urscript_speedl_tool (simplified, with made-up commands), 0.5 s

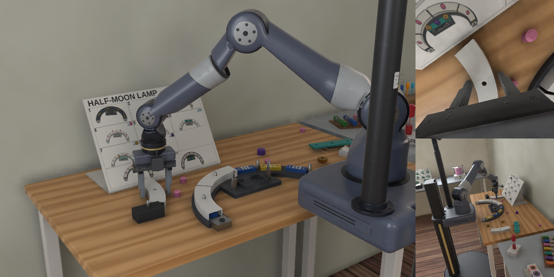R -154 596 1299, -1 100 0, 94 1 34, 62. Base. Camera 612, 0 32 95, 100 1 0

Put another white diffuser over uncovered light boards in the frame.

speedl(in_tool([0.000, 0.001, 0.001, 0.00, 0.00, 0.00]), a=5)
rq_move(163)
set_base([0.000, 0.000, 0.000])
